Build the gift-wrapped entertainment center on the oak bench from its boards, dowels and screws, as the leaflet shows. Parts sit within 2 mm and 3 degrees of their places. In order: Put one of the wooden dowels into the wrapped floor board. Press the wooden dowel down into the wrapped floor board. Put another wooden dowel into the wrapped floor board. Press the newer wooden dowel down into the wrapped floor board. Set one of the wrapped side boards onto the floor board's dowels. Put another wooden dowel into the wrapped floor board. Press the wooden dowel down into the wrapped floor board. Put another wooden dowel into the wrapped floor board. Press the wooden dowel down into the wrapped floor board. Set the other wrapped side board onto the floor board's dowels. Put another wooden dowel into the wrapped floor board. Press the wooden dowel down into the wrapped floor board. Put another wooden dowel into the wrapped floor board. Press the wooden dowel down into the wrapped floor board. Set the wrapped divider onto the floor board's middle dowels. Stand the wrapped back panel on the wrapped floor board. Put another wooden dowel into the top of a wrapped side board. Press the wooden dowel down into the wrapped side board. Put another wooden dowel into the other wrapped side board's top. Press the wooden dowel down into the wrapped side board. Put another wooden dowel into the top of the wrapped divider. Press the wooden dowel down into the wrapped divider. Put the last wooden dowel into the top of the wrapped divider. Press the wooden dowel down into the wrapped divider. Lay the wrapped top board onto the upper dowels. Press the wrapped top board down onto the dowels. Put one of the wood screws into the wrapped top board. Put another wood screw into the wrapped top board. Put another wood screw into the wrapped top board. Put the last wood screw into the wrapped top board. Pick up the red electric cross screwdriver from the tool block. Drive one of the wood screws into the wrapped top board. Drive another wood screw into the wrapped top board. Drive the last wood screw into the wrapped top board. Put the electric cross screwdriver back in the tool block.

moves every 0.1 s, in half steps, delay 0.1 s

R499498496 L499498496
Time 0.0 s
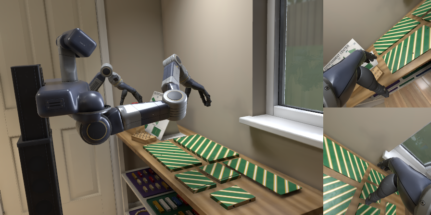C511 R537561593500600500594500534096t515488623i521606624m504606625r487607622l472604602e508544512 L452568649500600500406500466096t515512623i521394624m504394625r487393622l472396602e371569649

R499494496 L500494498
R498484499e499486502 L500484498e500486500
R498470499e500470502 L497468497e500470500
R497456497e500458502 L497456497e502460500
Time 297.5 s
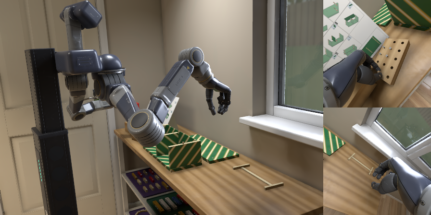C511 R549554519500600500592500540014t515532625i523561626m506561626r490540566l478539560e485552463 L452625714500600499400499494000t515462624i516444625m506456567r490460559l479460554e369574664

L498468500m500500497r500499498l500499498e494486510
L509452486e490484511
L525436459501500498500e491488506
L537432440m500499498r499499499l500499499e495492505
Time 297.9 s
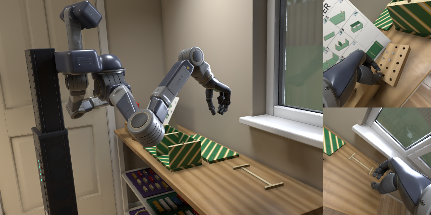C511 R549554519500600500592500540014t515532625i523561626m506561626r490540566l478539560e485552463 L454617712500600500400500494000t515462624i516444625m506456564r490459557l478459552e368572665

L541436431e502492508
L545444428e511492510
L547448429e517492512
L546452427500500498500e522492515
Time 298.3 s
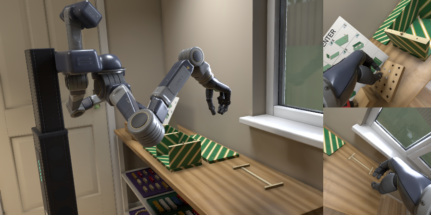C511 R549554518500600500592500540014t515532625i523561626m506561626r490540566l478539560e485551463 L464603696501600501400501494000t515462624i516444625m506455563r490458556l478458551e368570667

L548456425e527492518
L548458425
L550460424
L551464422
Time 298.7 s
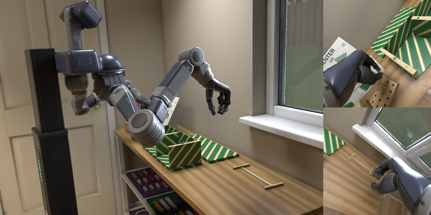C511 R549554518500600500592500540014t515532625i523561626m506561626r490540566l478539560e485552463 L475593680501600501400501494000t515462624i516444625m506455563r490458556l478458551e374568670

L551470420
L551474422e562484518
L553476422e570480516
L555480419e577484511
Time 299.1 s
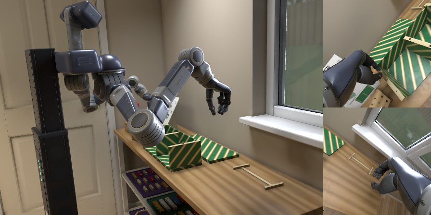C511 R549554518500600500592500540014t515532625i523561626m506561626r490540566l478539560e485552463 L487587663501600501400501493000t515462624i516444625m506455563r490458556l478458551e387566674

L555486419e581486503
L555494421e581488495
L555500421e582490489
L554514423498500500500e578496482
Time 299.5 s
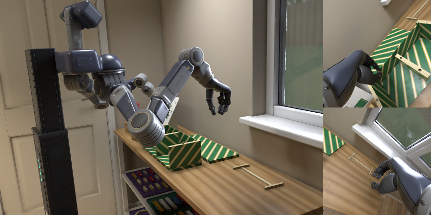C511 R549554518500600500592500540014t515532625i523561626m506561626r490540566l478539560e485552463 L500585645501600500400501493000t515462624i516444625m506455563r490458556l478458551e404562675

L552534432498502500500e566506474
L538540452498502500500
L515536478
L501522496
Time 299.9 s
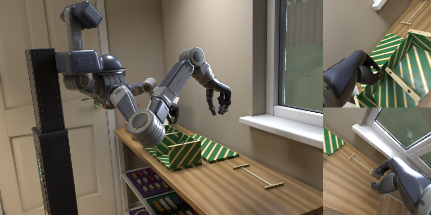C511 R550554518500600500592500540014t515532625i523561626m506561626r490540566l478539560e485552463 L510592632500600499400499494000t515462624i516444625m506455563r490458556l478458551e418563671

hold
hold
L496500501
hold
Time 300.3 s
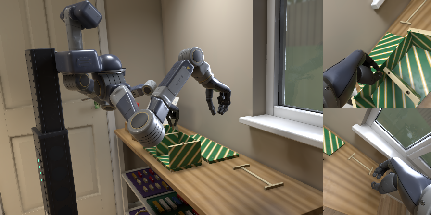C511 R549554518500600500592500540014t515532625i523561626m506561626r490540566l478539560e485552463 L510594632500600499400500494000t515462624i516444625m506455563r490458556l478458551e418564670

L496502491
L494504477501500496500
L494508473
L495510487
